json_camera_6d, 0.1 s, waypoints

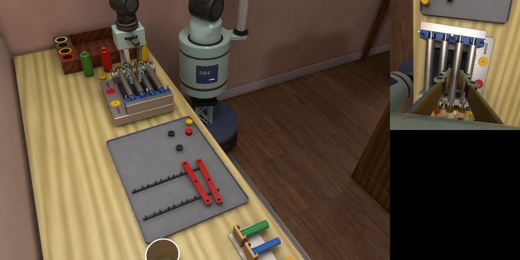R -272 -239 1497, 0 74 67, -92 26 -29, 25. Base. Camera 980, 0 -73 -68
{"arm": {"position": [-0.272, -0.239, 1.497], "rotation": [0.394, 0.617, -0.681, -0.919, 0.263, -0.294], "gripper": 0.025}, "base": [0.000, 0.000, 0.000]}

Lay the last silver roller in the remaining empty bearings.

{"arm": {"position": [-0.272, -0.236, 1.500], "rotation": [0.394, 0.609, -0.688, -0.919, 0.266, -0.291], "gripper": 0.014}, "base": [0.000, 0.000, 0.000]}
